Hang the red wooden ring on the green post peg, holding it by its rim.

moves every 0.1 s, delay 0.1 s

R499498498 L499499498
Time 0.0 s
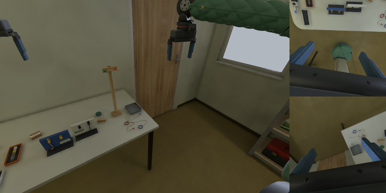C533 R544546407500600500406500466110e647510335 L371536364500600500594500534110e324502247

R497501499
R495505500
R490514502500501500500
R484523505500502500500
R478532508500504500500e479499520
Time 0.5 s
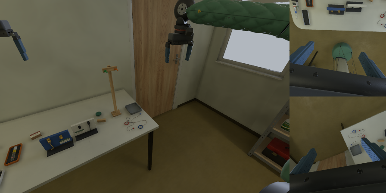C533 R541551409500600499406500467110e645511337 L371536364500600500594500534110e324502248

R473538510501505500500e475498522
R470541510501506500500e472500525
R470543511500507500500e470502526
R470541511500507500500e468503527
R470542511501507500500e466506528
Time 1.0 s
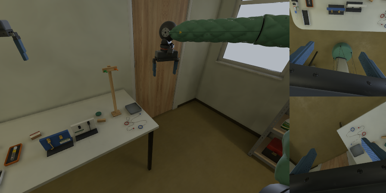C533 R526573415501600499403500477110e635511346 L371536364500600500594500534110e324502247

R470540511501507501500e465506527
R470541512500507501500e463508527
R469541512500507501500e461510528
R469542512501507500500e459512528
R469541512501507500500e458514527
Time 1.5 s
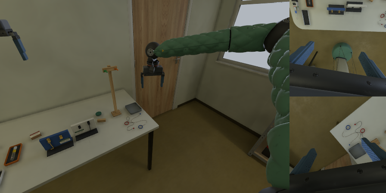C533 R510597422500600499401500490110e619514359 L371536364500600500594500535110e324502247

R469541512501507501496e458516525
R469541512501507501500e456518525
R470540512501507500485e456521524 L501498498
R470541513501507500500e455523523
R470542513500507501488e455525521
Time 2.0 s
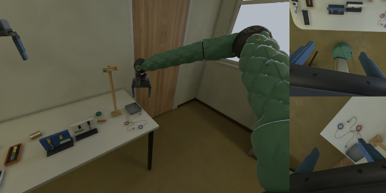C533 R493620429501600500400501503095e600521370 L371536364500600500594500534110e325502247

R470541512500506501500
R470542512501507500488
R471542512501507500500
R472543512501507501491e454533514
R473544512501507501500e454535512
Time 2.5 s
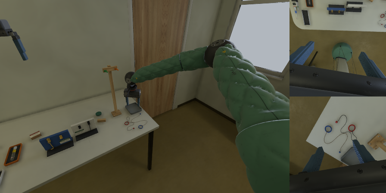C533 R479641436501600499401501515071e580533379 L371536364500600500594500535110e325502246

R474544511501507501500e455538510
R477545510501506500500e455540508
R479547509501506500500
R484544507501505501500
R490541505
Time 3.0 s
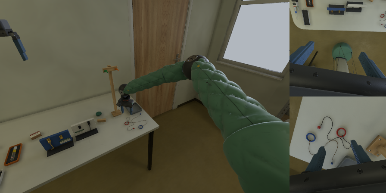C533 R464670442501600499404501528062e560549383 L371537364500600500594500534110e325502246

R495530503
R499518501
R500508500
R501502499
hold
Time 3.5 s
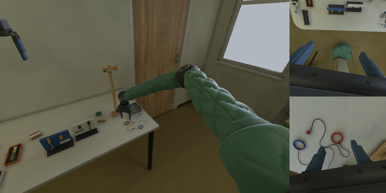C533 R461682443500600500404500529062e554560383 L371536363500600500594500535110e325502246

hold
hold
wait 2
R503497499
hold
R502497499
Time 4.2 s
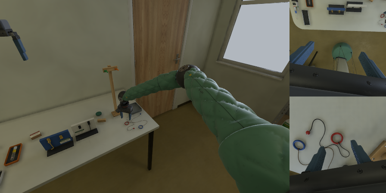C533 R462682443500600500404500529062e554560384 L371537364500600500594500534110e325502246

hold
hold
R501502499
R502507499
R502515500e485519499
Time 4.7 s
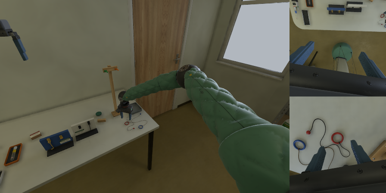C533 R462683443500600500404500529062e554560384 L371537364500600500594500534110e325502246

R502521500500501500500
R501524499
R502524499
R501517500500500500500
R501510499
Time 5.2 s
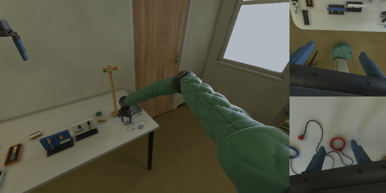C533 R462695443500600500404500529062e551568383 L371537364500600500594500534110e325502246

R501503499
R502500499
hold
R501499499500500500460
R501499499500500500460
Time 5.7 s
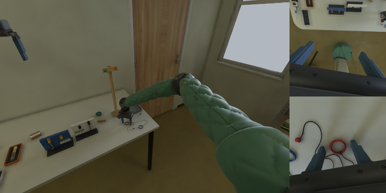C533 R462697443500600500404500529062e550570383 L371537363500600500594500534110e325502246

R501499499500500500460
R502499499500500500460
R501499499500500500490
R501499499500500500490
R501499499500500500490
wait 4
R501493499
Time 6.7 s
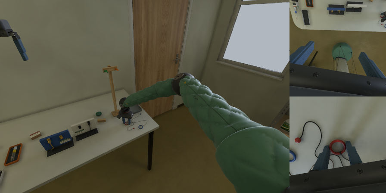C533 R462697443500600500404500529039e550570383 L371537364500600500594500534110e325502246

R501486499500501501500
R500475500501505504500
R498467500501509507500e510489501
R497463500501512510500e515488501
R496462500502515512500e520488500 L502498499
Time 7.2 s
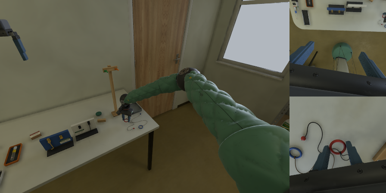C533 R461686443493600501408493538040e555564383 L371536363500600500594500534110e325501246

R495464499502515513500e520490500
R494463499501515513500e517489499
R494464500501515513500
R494464500502515513500
R494465499502515512500
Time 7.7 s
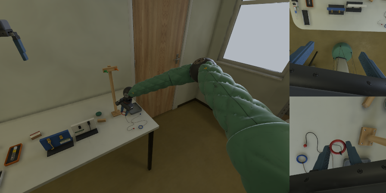C533 R457667444471595510427472562039e569552383 L371537364500600500594500534110e325502246

R495463500501515512500
R494463500501515512500
R494463499502515513500
R493463498502515513500e511493497
R493464499502514512500e510500498
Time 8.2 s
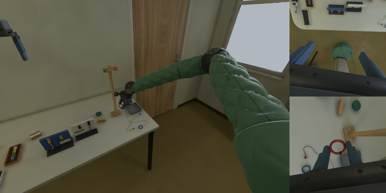C533 R454650444456587522452457577039e579541380 L371537364500600500594500534110e325502246

R493464500502515512500
R493463500502515513500
R493463499502515513500
R493463498501515512500
R493464498501515512500
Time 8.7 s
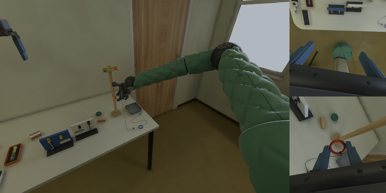C533 R449628444446573540489446584039e587535378 L371536364500600500594500534110e325502247

R493464499502516513500e505514501
R493464500502516513500
R494464500502515513500
R493463500502515513500
R493463501502516513500e492517504
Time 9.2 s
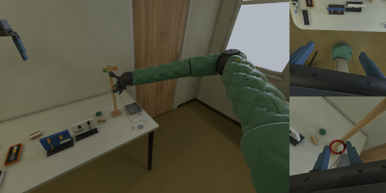C533 R445609444444559558526446580039e593542377 L371536364500600500594500534110e325502247

R493463501502515512500e490512504
R493463502502515512500e486512505
R492464503502514511500e484507505
R492466504502511509500e482503505
R494473504501506505500e484500504
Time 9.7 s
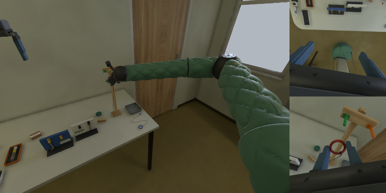C533 R440590446451546574557452567039e591547379 L371536364500600500594500534110e325502247

R497482504e487499503
R500491502501501501500e491499502
Re493503502
R501498499500500500500
hold
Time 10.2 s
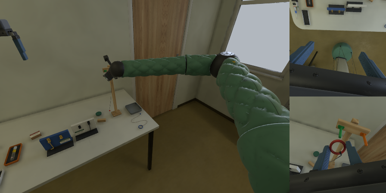C533 R439584448453543577562454564039e588545379 L371536364500600500594500535110e325502247

R501499499
hold
hold
hold
R502499499
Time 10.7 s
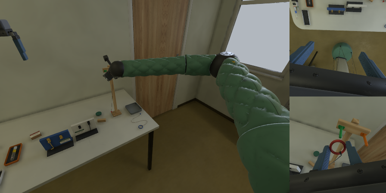C533 R438584448453544577561454564039e588545379 L371536364500600500594500534110e325502247

hold
hold
hold
hold
hold
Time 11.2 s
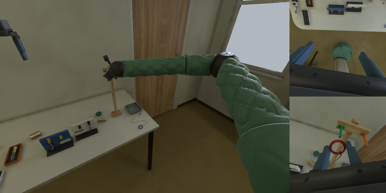C533 R438584448453544577561454564039e588545379 L371536364500600500594500534110e325502247

hold
hold
hold
hold
hold
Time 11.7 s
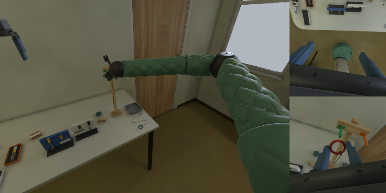C533 R438584448453544577561454564039e588545379 L371536364500600500594500534110e325502247

hold
hold
hold
hold
hold
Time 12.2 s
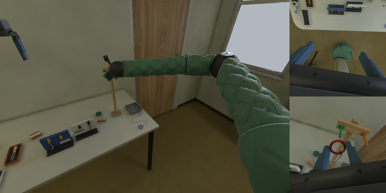C533 R438584448453544577561454564039e588545379 L371536364500600500594500534110e325502247

hold
hold
hold
hold
hold
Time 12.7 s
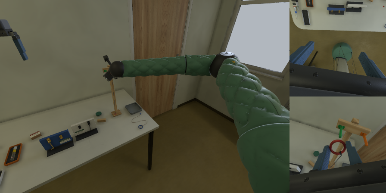C533 R438584448453544577561454564039e588545379 L371536364500600500594500534110e325502247

hold
hold
hold
R499499502
R497498506
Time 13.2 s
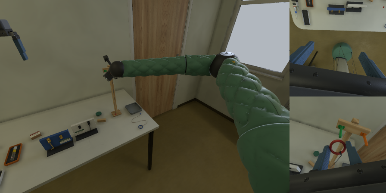C533 R438584448453544577561454564039e588545379 L371536364500600500594500534110e325502247

R494498512
R492499516
R491501518
R490501518e477504505
R491501515e479503504
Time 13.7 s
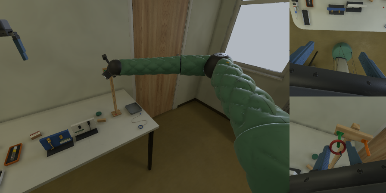C533 R434585456453544576561454564039e583546380 L371536364500600500594500534110e325502247

R493501513e482503503
R496502509
R498500505
R500501502
R501499500
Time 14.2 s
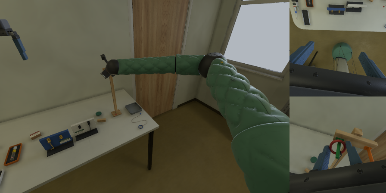C533 R430586462453544576561454564039e577546381 L371536364500600500594500535110e325502246

hold
hold
hold
hold
hold
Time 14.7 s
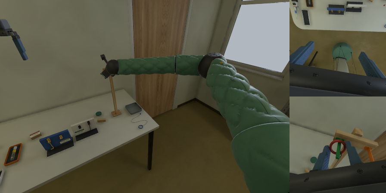C533 R430586462453544577561454564039e577546381 L371536364500600500594500534110e325502246

hold
hold
hold
hold
hold
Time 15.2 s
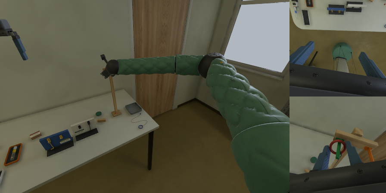C533 R430586462453544577561454564039e577546381 L371536364500600500594500534110e325502246

hold
R502499499500500500523
hold
hold
hold
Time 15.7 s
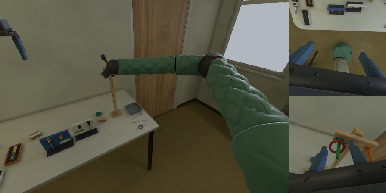C533 R430587462453544577561454564061e577546381 L371536364500600500594500534110e325502246

R502498499
R503497496
R506495491
R511493484
R516491478
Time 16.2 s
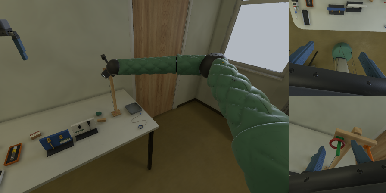C533 R431586460453544576561454564062e579546381 L371536364500600500594500534110e325502246

R519489471e515498497
R522488467e520495495
R520489469e515497496
R517492474e512500497
R511493482e507498498
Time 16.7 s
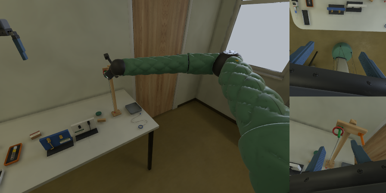C533 R441580445453544577561454564062e590544378 L371536364500600500594500534110e325502247

R507496489
R504498495
R502498498
hold
hold
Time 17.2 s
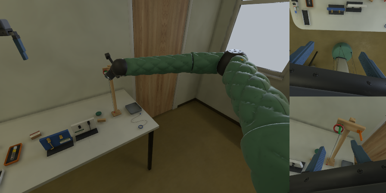C533 R443579441453544577561454564062e594542377 L371536364500600500594500534110e325502247

hold
hold
hold
hold
hold
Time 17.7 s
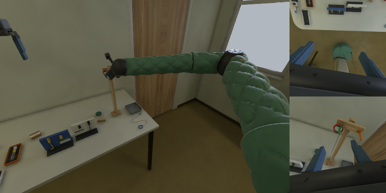C533 R443579441453544577561454564062e594542377 L371536364500600500594500534110e325502247

hold
hold
hold
hold
hold
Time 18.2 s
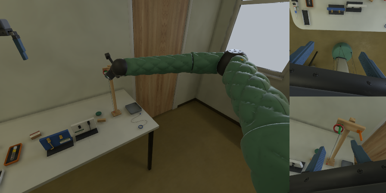C533 R443579441453544577561454564062e594542377 L371536364500600500594500534110e325502247

hold
hold
hold
hold
hold
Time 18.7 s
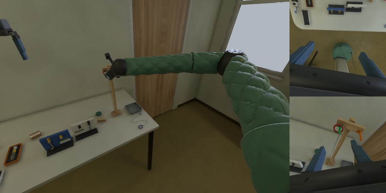C533 R443579441453544577561454564062e594542377 L371536364500600500594500534110e325502247

hold
hold
hold
hold
hold
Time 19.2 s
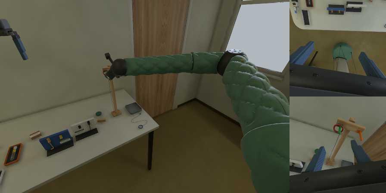C533 R443579441453544577561454564062e594542377 L371536364500600500594500534110e325502247

hold
hold
hold
hold
hold
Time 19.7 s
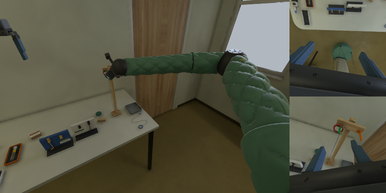C533 R443579441453544577561454564062e594542377 L371536364500600500594500534110e325502247

done
